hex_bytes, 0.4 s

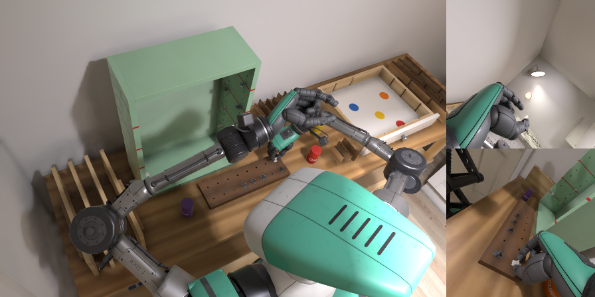R 306 1084 738, -4 100 -3, -91 -5 -41, 1, tips 15 35 124, 16 59 125, 7 44 69, -10 40 61, -21 39 56. L 285 551 504, 97 -11 -20, -16 30 -94, 9, tips 15 -30 124, 15 -65 125, 7 -43 74, -10 -40 66, -22 -39 59. Base. Camera 1126, 8 81 57, 99 -10 0

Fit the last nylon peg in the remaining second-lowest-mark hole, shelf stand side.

80A8017CD800800800FF6800800800800800800800800800800800800800800800800800800800800800E71800800800800800800800800800800800800800800800800800800
